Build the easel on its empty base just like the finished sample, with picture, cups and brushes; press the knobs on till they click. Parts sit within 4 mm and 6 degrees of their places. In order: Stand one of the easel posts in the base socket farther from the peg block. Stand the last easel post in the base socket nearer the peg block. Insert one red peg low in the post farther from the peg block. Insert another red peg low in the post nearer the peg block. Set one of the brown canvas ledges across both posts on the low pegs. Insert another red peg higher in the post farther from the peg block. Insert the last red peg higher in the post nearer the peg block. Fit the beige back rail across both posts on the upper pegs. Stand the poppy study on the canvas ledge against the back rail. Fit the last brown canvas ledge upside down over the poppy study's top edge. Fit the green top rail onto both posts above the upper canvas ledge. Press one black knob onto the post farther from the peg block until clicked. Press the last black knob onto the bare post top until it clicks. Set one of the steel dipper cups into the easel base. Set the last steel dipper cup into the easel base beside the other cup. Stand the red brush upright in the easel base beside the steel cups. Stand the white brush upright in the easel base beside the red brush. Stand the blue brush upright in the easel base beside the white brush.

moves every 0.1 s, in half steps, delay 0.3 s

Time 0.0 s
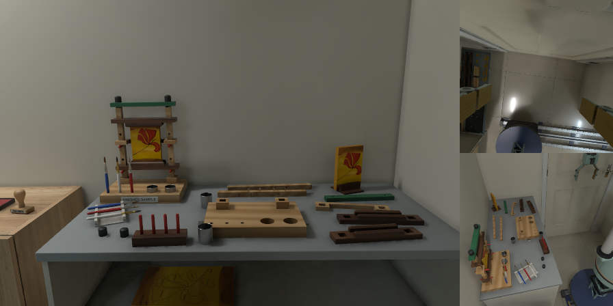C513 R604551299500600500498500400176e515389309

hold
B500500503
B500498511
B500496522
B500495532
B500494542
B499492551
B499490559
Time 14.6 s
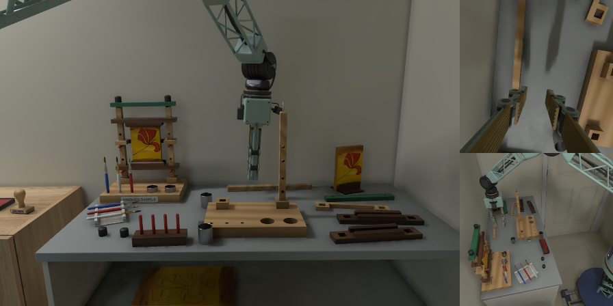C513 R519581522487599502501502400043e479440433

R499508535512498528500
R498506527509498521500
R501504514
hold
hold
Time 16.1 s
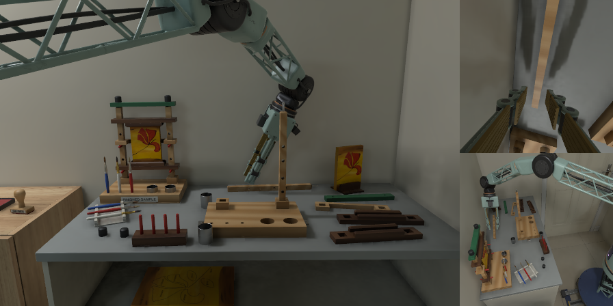C513 R518590534457590509504512401043e492469437

R500504500
hold
R500502500500500500465
hold
hold
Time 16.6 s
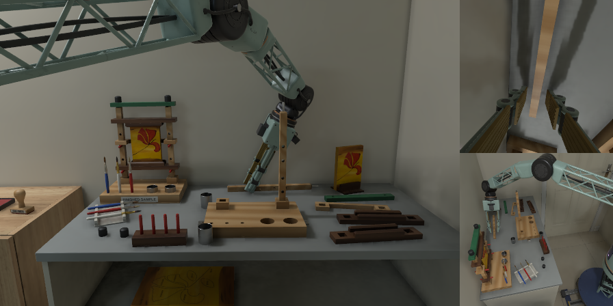C513 R518595534457590510504513401043e493471437

hold
hold
hold
hold
hold
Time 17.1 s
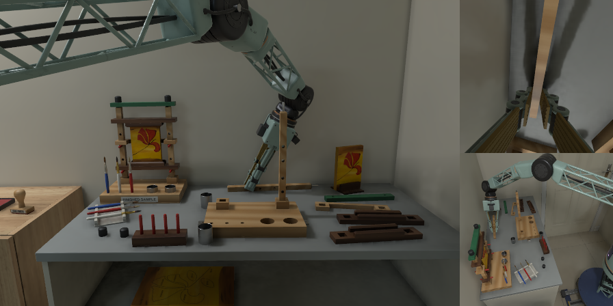C513 R518595534457590510504512401018e493471437

R500482500
R498466498500500498500
R490458484497502488500
R479464470495502478500
R473464459494502471500
R472462455490502465500
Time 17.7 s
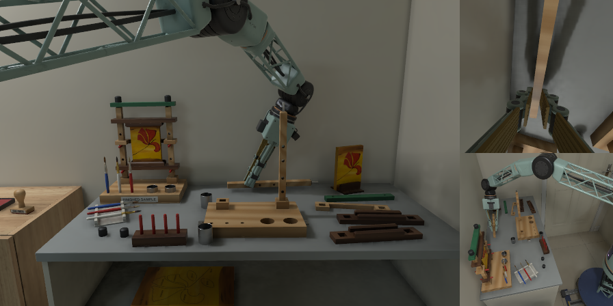C513 R517589532461592510503512401017e491463436

R469460453488502464500
R472460455488502462500
R472462457488502462500
R473464459490502461500
R475464460490504461500
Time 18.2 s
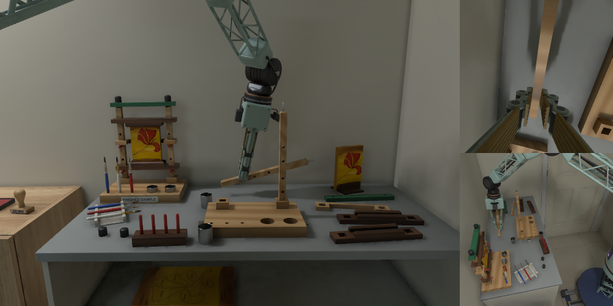C513 R510581520488599507502507400017e472429430

R475464462490504461500
R478468464490502461500
R478470464492502461500
R478470464494504462500
R480472465494504462500
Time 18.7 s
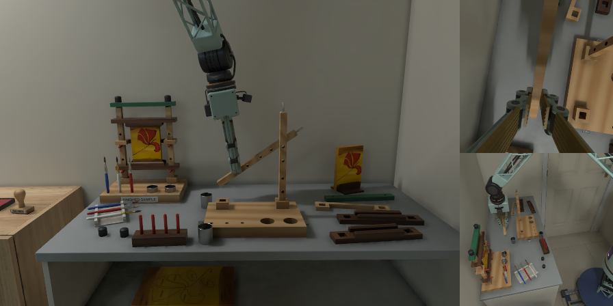C513 R503571509522597501501501400017e451410427

R482476465493502460500
R480478463493502460500
R480478463495502460500
R482482465495504460500
R482488463495502460500
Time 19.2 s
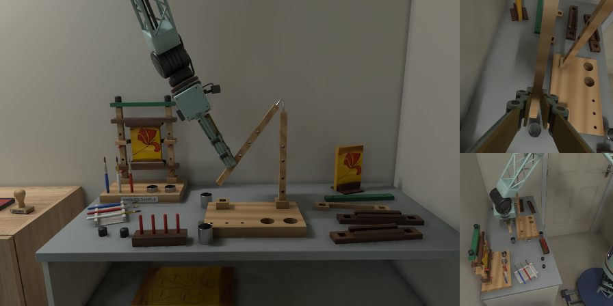C513 R498564499553585499499499400017e433402426

R481492461497502460500
R480496457499500459500
R480504455499500459500
R480510457500500463500
R483516461500500469500
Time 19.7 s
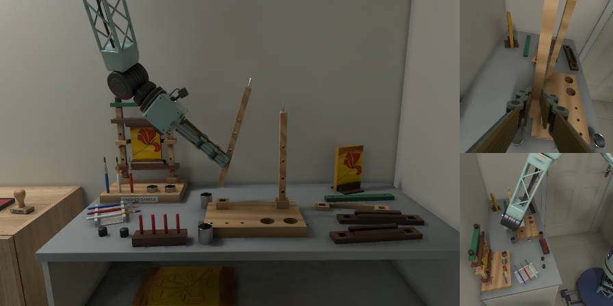C513 R492562486581559499499499400017e418406432

R490522472500502480500
R494526489498502490500
R500520498
hold
hold
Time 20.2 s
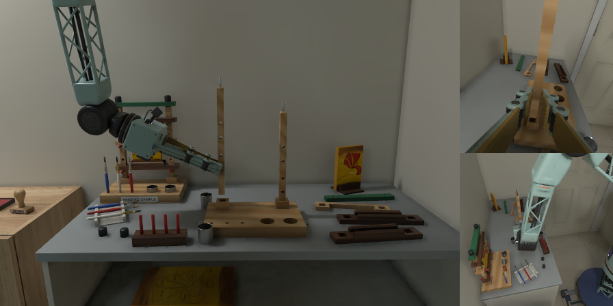C513 R488566478591542499499500400017e410418442

hold
R500502502502500502500
R502504502
R502506500
R500508500
